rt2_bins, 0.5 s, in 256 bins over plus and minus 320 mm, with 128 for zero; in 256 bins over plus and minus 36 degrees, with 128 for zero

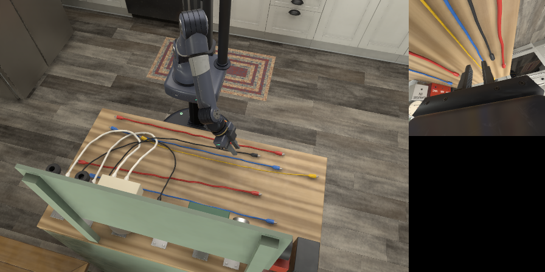R 461 333 82, 7 54 -84, -99 13 0, 24. Base. Camera 1176 400 1288, -52 -15 -84, -26 97 -1

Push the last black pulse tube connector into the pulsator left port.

0 114 157 120 127 128 161 200 128 128 128
